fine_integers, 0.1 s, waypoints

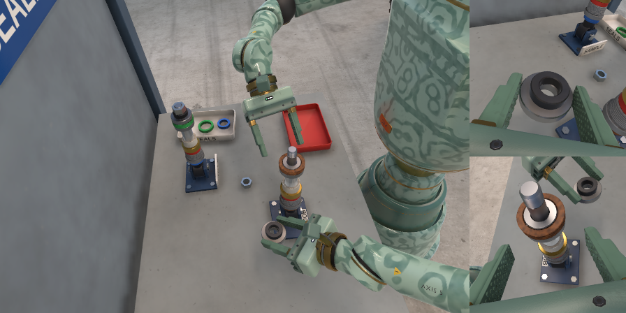R 449 77 1024, -13 74 -66, 99 17 0, 76. L 502 232 924, 66 -63 -42, -69 -72 0, 54. Base. Camera 564 537 1562, -1 -65 -76, -98 15 -12
44887,7723,102438,-15487,-18390,-6935,7625,50247,23190,92358,21890,-8787,13946,5404,0,0,0

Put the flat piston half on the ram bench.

44889,7704,102431,-15425,-18563,-6964,7625,50008,24119,84092,22083,-8526,14061,4387,-11,-15,-1
